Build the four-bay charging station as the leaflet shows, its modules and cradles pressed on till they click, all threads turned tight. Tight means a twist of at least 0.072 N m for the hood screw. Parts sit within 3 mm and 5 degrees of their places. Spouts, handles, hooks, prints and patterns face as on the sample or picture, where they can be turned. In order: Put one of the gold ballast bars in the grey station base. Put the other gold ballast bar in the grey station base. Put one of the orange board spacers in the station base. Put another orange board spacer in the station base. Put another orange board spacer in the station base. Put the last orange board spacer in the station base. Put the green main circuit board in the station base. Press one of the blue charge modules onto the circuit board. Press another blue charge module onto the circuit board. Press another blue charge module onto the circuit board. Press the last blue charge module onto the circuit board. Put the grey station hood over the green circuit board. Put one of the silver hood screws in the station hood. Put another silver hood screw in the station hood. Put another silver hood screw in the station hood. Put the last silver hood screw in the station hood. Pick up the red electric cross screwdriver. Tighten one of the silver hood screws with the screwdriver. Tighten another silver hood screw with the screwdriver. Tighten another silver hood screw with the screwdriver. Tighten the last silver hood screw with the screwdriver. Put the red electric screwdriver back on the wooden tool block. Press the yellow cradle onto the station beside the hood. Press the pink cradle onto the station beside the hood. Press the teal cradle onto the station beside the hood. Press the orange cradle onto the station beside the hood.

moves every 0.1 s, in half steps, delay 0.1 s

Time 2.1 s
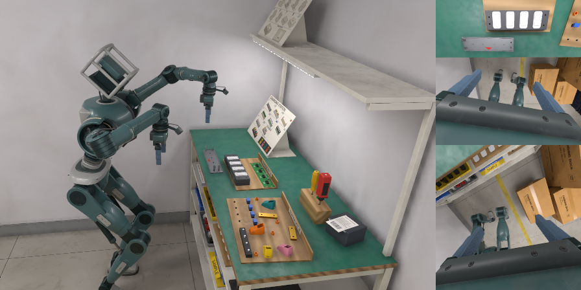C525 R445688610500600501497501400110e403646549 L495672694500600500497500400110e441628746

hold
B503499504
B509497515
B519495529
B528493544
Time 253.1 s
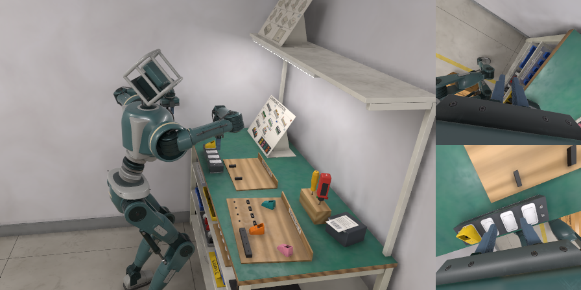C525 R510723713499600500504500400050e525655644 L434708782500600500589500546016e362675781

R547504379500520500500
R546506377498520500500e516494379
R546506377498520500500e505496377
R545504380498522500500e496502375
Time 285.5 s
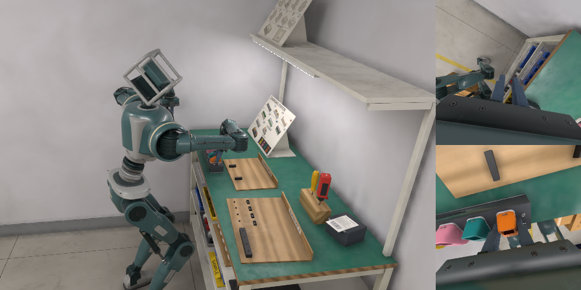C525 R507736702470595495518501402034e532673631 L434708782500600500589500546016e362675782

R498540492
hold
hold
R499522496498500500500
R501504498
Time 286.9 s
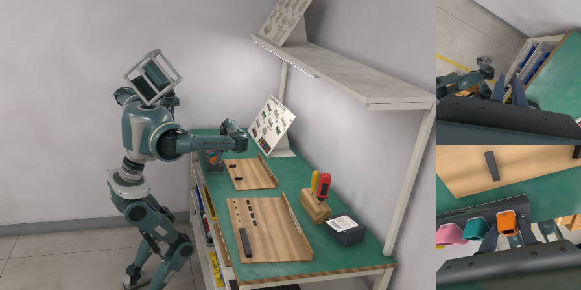C525 R507735702470595495518501402045e532673630 L434708782500600500589500546016e362675782

R500434500
R498430499e499456502
R483452496e499470502
R461480493e500486498
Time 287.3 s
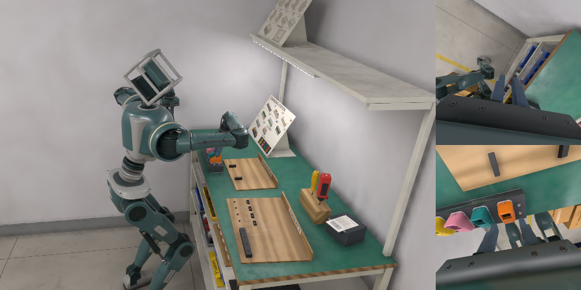C525 R507723701470595495518501402045e532667630 L434708782500600500589500546016e362675781

R433484486
R411470481
R402464479
R407470482
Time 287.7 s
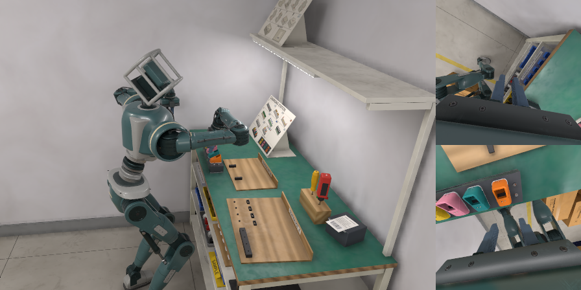C525 R494718699470595495518501402045e531664630 L434708782500600500589500546016e362675781

R422476484
R435480485
R450486490
R466490494e495484512
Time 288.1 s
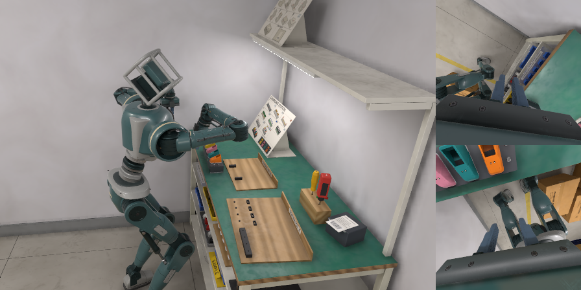C525 R477712695471595495518500402045e530660633 L434708782500600500589500546016e362675781

R483494498
hold
hold
hold
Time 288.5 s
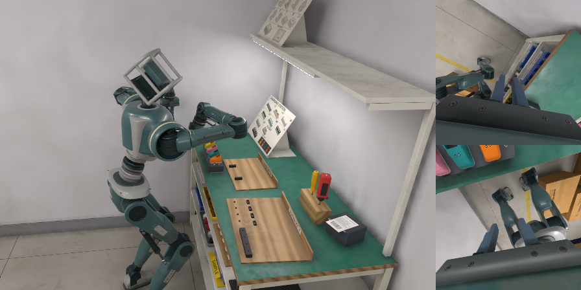C525 R473711694470595495518500402045e530658634 L434708782500600500589500546016e362675781

hold
hold
hold
hold
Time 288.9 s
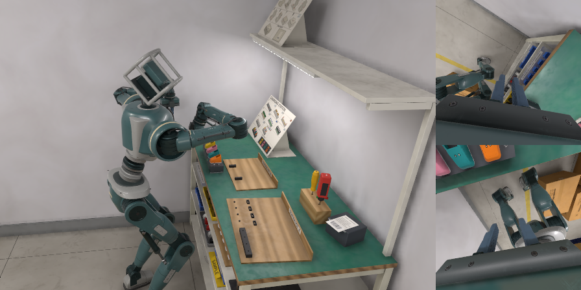C525 R473711694470595495518500402045e530658634 L434708782500600500589500546016e362675781

hold
hold
hold
hold
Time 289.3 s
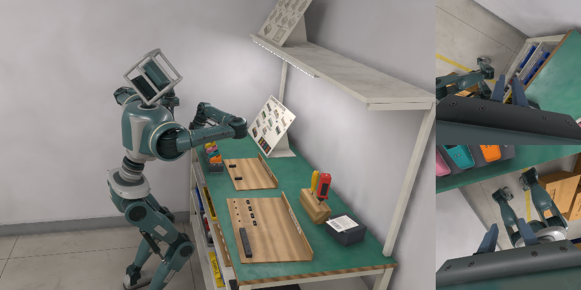C525 R473711694470595495518500402045e530658634 L434708782500600500589500546016e362675781

done
